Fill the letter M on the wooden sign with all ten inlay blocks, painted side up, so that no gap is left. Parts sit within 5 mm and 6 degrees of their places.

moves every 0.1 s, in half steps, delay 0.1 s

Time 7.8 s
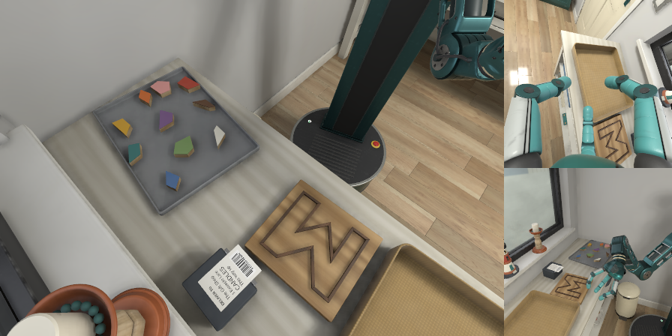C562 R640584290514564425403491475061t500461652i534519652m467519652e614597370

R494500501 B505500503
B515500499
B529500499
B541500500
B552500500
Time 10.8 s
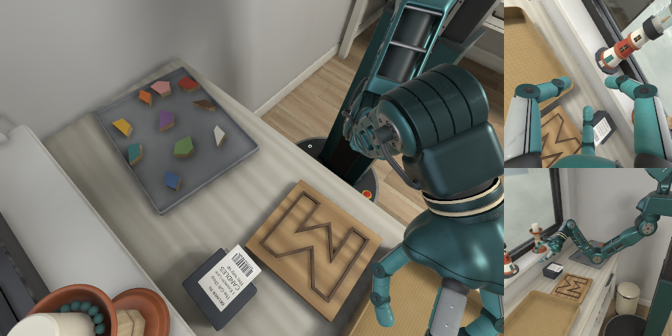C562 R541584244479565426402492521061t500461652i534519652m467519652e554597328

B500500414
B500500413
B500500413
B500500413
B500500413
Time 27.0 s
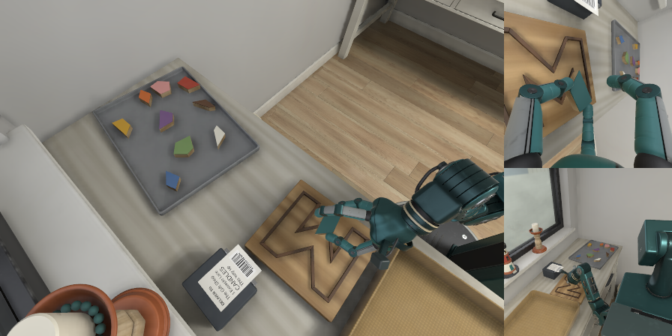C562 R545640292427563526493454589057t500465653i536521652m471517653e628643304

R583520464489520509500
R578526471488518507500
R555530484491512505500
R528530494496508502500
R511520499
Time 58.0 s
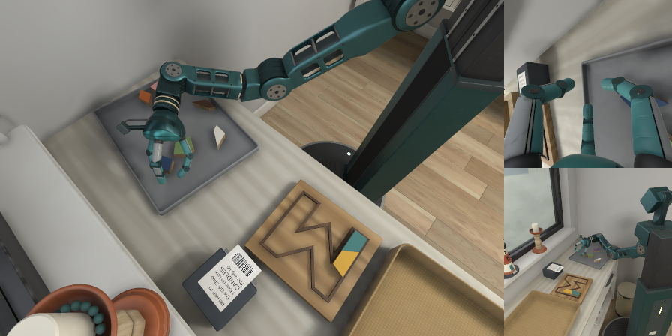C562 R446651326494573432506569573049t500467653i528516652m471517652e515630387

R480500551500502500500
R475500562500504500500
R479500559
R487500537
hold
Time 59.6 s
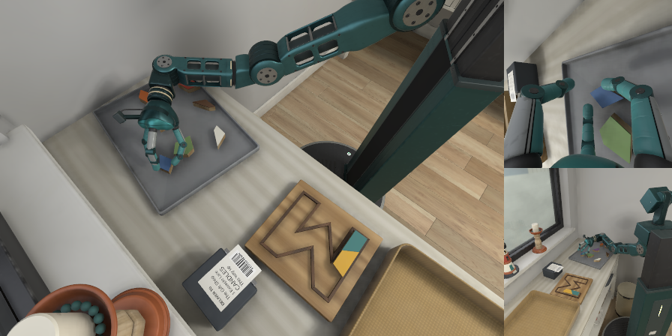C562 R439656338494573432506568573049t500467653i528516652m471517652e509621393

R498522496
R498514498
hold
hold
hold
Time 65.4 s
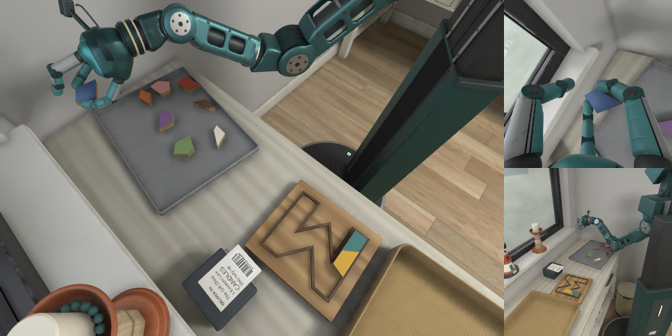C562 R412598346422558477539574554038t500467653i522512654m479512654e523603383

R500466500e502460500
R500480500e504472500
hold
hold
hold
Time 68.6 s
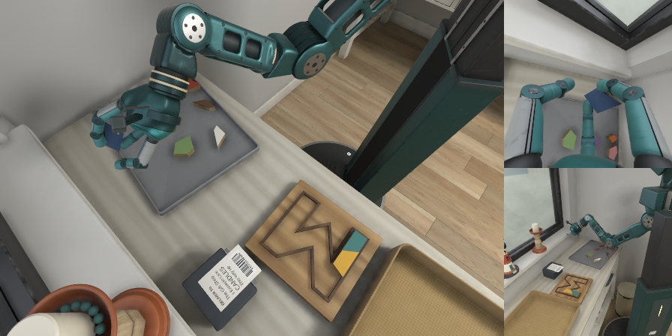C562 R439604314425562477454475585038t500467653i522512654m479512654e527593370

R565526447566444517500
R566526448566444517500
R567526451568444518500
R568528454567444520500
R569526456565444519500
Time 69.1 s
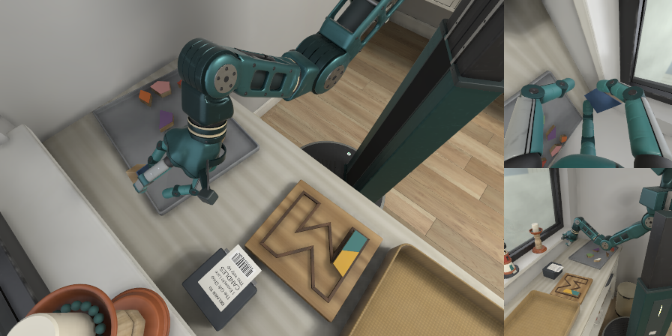C562 R457611300426563477433430523038t500467653i522512654m479512654e533591357

R570528457565446519500
R569526459566446522500
R570528462565444523500
R571528465565444523500
R570528466566444522500
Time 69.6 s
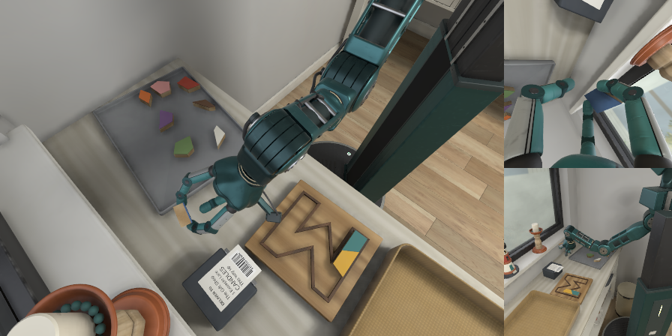C562 R475619289425562477456427447038t500467653i522512654m479512654e545592345

R571528469566444517500
R570528473568444514500
R571528476566444513500
R570528478566444513500
R571528481565442512500
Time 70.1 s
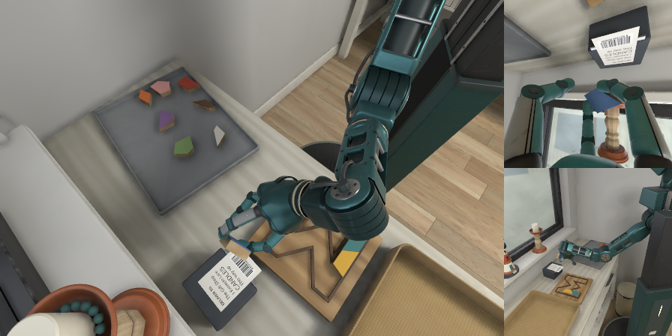C562 R494626282428566477505472404038t500467653i522512654m479512654e560594339

R573530482564440513500
R572530486564440513500
R571530488563440515500
R571532488561438514500
R570534490560436516500
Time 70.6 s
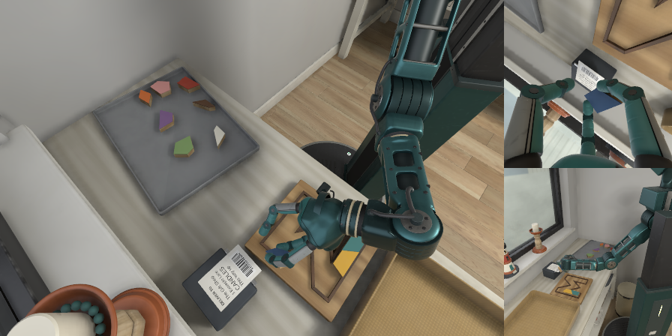C562 R514634277432570479555531423038t500467653i522512654m479512654e573599340

R570532494560438516500
R569534496560438516500
R571538497560436516500
R567540499557438514500
R550536501542452510500
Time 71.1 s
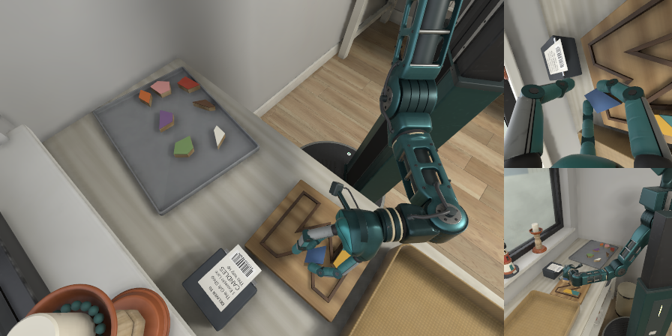C562 R532644276434572480575566491038t500467653i522512654m479512654e584608350

R532530500528468507500
R516518500514484503500
hold
hold
R499500502498500499500
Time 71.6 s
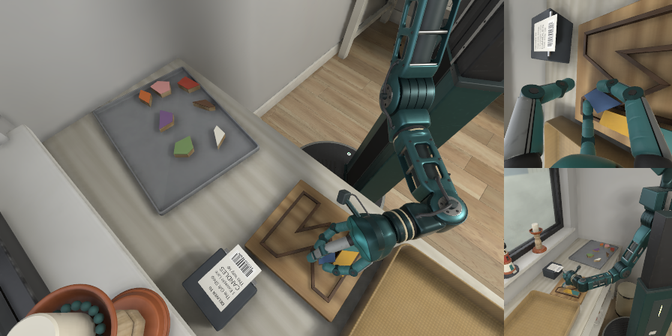C562 R539649276434573480570569518038t500467653i522512654m479512654e586611356

hold
hold
hold
R499500497498500499500
R499504497494500499500
R498506499
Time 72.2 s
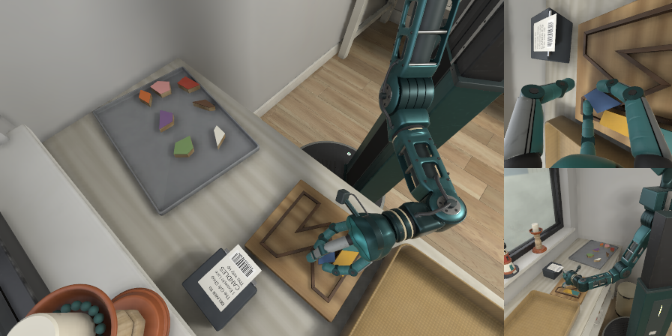C562 R538649276435573479571568517038t500467653i522512654m479512654e586611357

R499508502
R500510500
R500512500
R500510500
R500510500
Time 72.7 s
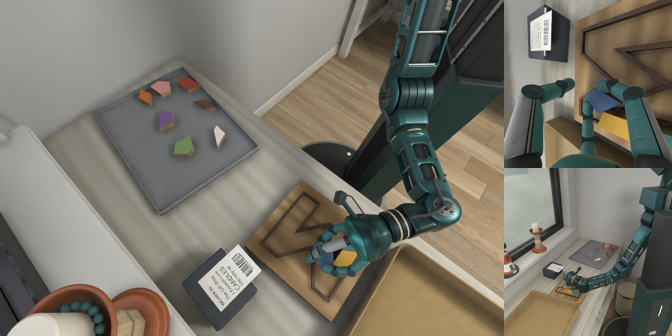C562 R538652276435573477571569516038t500467653i522512654m479512654e586611357

R500510500
R500510500
R500508500
R500508500
R500508500
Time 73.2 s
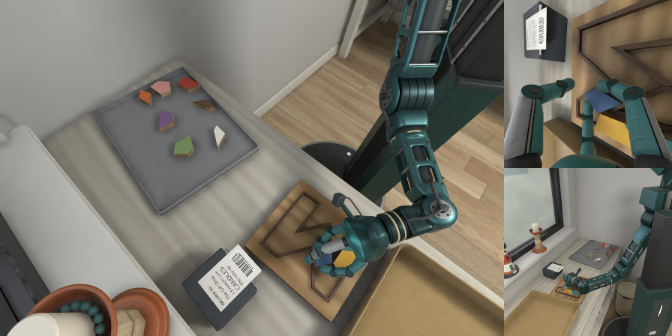C562 R538654276435573477571569516038t500467653i522512654m479512654e586611356

R500506500
R500504500
hold
hold
Ri504502500m496502500
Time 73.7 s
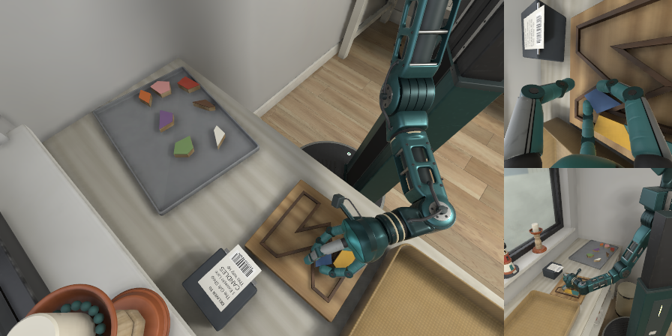C562 R538655275435573477571569516038t500467653i521512654m479512654e586611356

Ri503502499
Rm497502499
Ri504502500m497502500
Rm498501500
hold
Ri504502501
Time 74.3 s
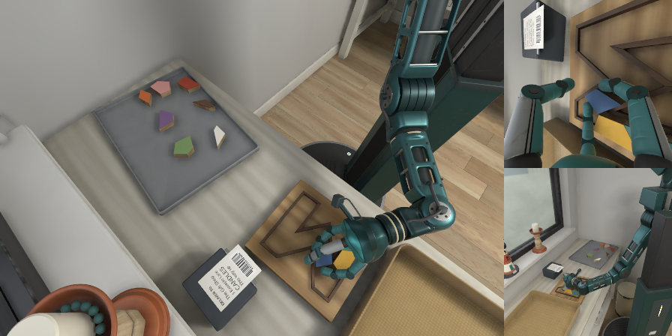C562 R538655275435573477571569516045t500467653i525515653m474515653e586611356

Ri505503501
Ri506503501
hold
R499502502i505503501
hold
Ri503502502
Ri502501502
Ri501501502
Ri501500501
hold
Ri501501500m503498499
hold
R498502499498500499500i502501499m502499499
hold
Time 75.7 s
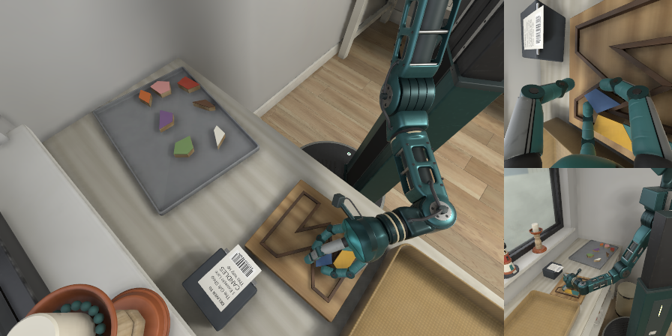C562 R539655276435573478571568516044t500467653i526515653m476514653e586611356

Ri503502500
R498500499
Ri502501502
Ri501500501
Ri499499501
Ri499499501
Ri498499501
hold
Ri501500501
Ri503502501
R498490499i505503500
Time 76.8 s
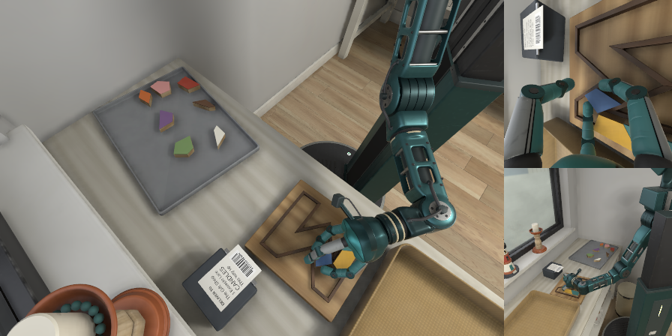C562 R538655276435573477571568516043t500467653i525514653m476514652e586611356

R500478500i504502500
R501466503
R500458504i499500499
R479460516494508499500
R453468533486516497500
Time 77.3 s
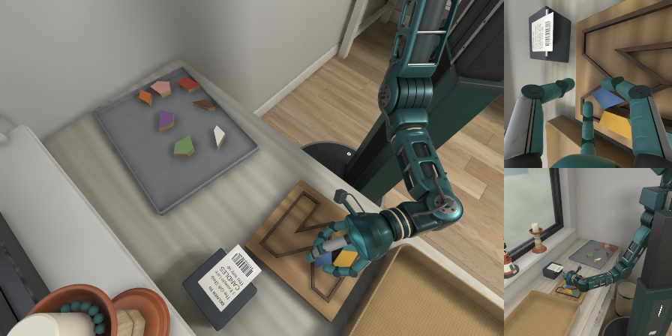C562 R538649276435573477571568516045t500467653i528516653m476514652e586612358

R430478554479522493500
R415486569474528492500
R411494578473530491500
R416496583473530491500
R422498589471532490500
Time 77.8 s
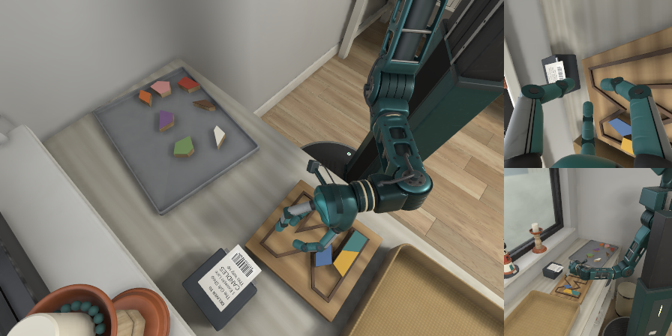C562 R520644290435573477576564488045t500467653i527516653m476514652e580616367

R426500594471532490500
R431502597471532490500
R436502599473534491500
R441502602471534490500
R447504605471534490500
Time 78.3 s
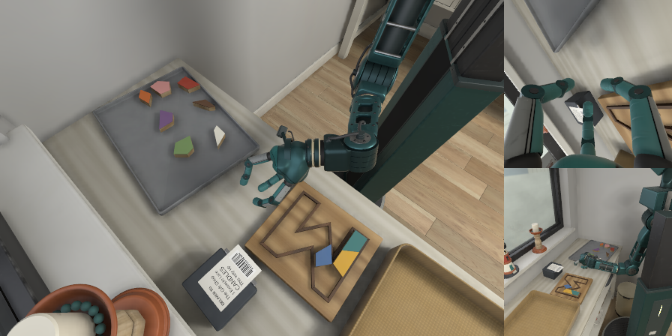C562 R501644315435572476572548451045t500467653i527516653m476514652e577620380

R454504609469534489500
R459504612469534489500
R467506615469534489500
R473506611471534490500
R483504594475530491500
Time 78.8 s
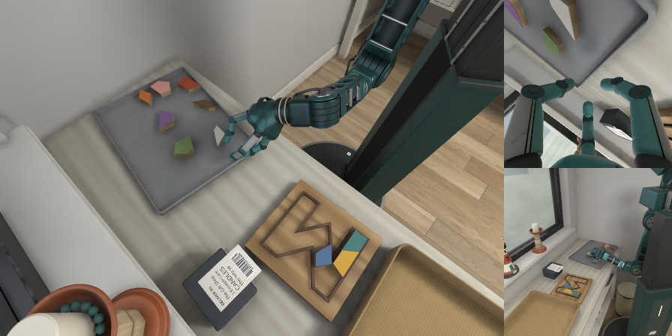C562 R489645344435572475556522420045t500467653i527516653m476514652e580621392

R491504568482522492500
R494504538491514495500
hold
hold
R501500498500500500500
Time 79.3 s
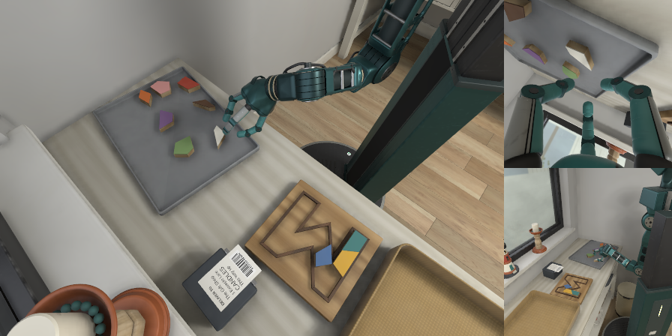C562 R486646360435572475542507410045t500467653i527516653m476514652e583622396

hold
R499498502t500503500i498499500m499501500
R484496507503504495500t500503499i497498499m502499499
R465496512505510487500t500507498i491495497m507496497
R438510524509518475500t500502500i499500500m499501500
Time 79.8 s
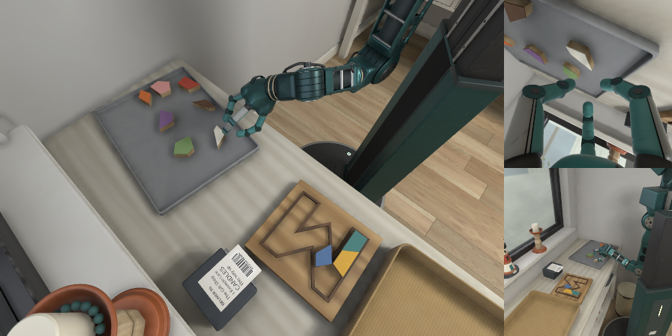C562 R485645360436573476542507409043t500469652i526515652m476514652e581622395

R418526538513522466500
R412530553511526460500t500498501
R418526564509528457500
R427514576507528456500
R435506585503526454500
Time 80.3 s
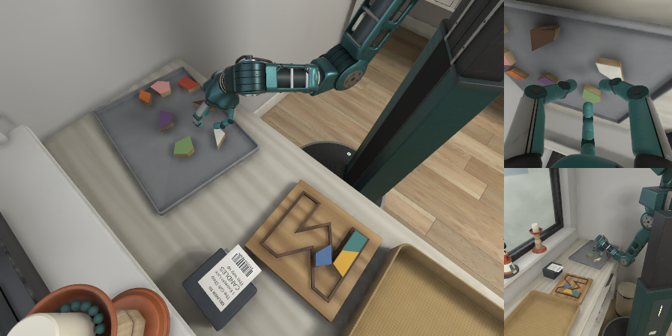C562 R466652372459591494524505403041t500471652i525514652m475514652e554615384

R448498595501528454500
R463492597500526456500
R481496574498520467500
R495506545498512480500
R502508520500506491500
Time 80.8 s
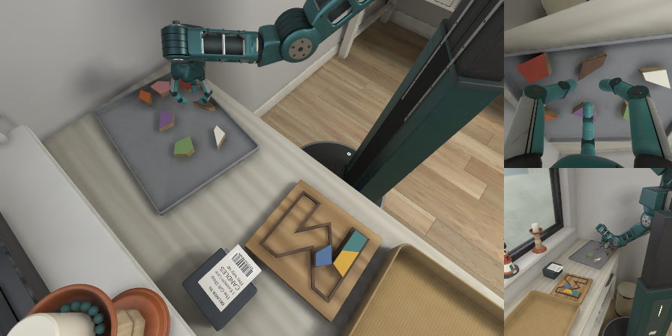C562 R455652395496600500503500400041t500471652i525514652m475514652e523595388

hold
hold
hold
hold
hold
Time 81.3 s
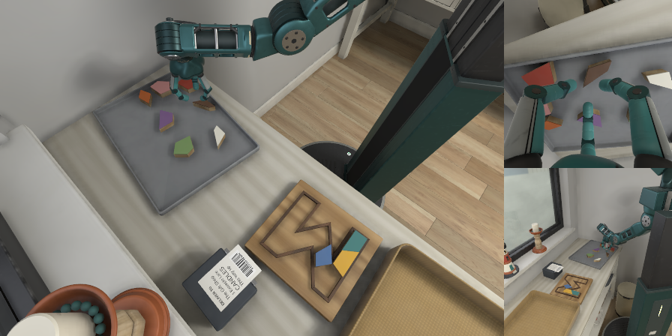C562 R456653397500600500500500400041t500471652i525514652m475514652e521593389

hold
R500500500i511507501m501499500
Ri512507501
Ri512507501
Ri512507500
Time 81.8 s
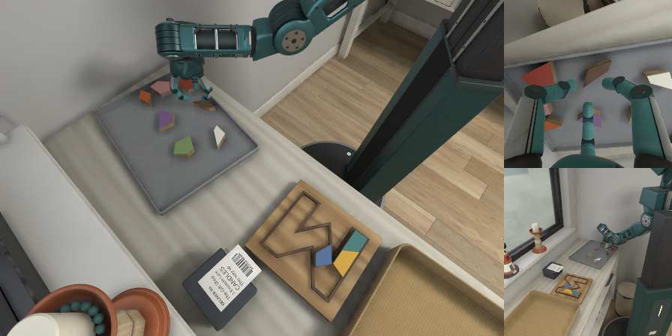C562 R455653397500600500500500400046t500471652i532518653m476514652e521593389

Ri511507499
hold
hold
hold
hold
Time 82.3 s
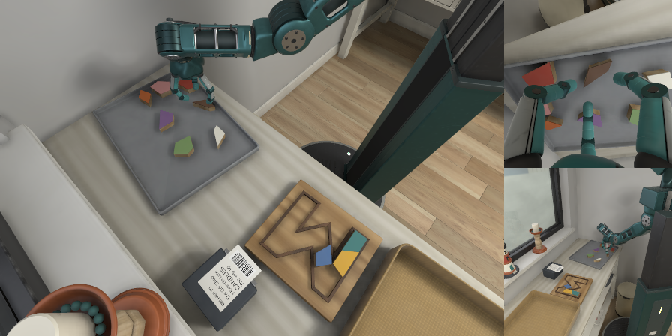C562 R455653397500600500500500400057t500471652i546527652m476514652e521593389

R507508500498502499500
R515516497498504499500
R515522497
R511526497500502500500
R505528499
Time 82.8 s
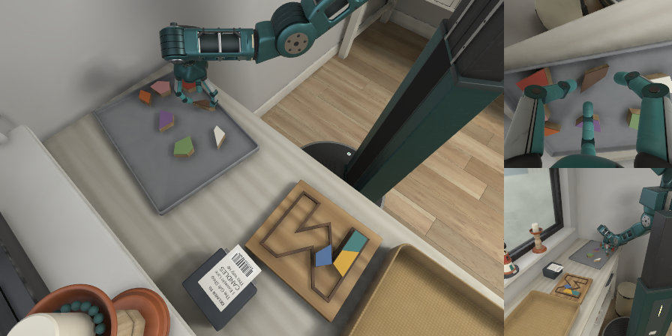C562 R458656397500600499498499400057t500471652i546527652m476514652e523595389

R503528499
R500522500
R500516500
hold
hold
